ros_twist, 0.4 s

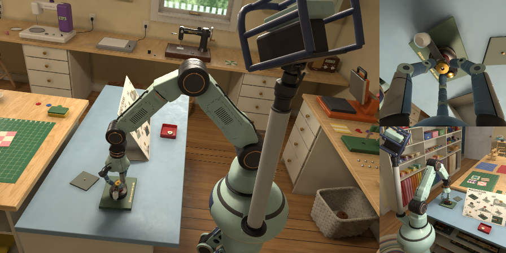R 476 142 84, 0 1 -100, 75 -66 -1, 33, tips 0 -24 146, 21 12 147, -21 12 147. Base. Camera 76 924 958, 15 -82 -55, -96 -25 12

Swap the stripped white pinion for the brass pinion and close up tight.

twist: {linear: {x: 0.000, y: -0.001, z: 0.000}, angular: {x: 0.01, y: 0.02, z: 2.14}}
gripper: {position: 0.032}
thumb: {thumb_x: 0.000, thumb_y: 0.000, thumb_z: 0.000}
index: {index_x: 0.000, index_y: 0.000, index_z: 0.000}
middle: {middle_x: 0.000, middle_y: 0.000, middle_z: 0.000}
cmd_vel: {linear: {x: 0.000, y: 0.000}, angular: {z: 0.000}}
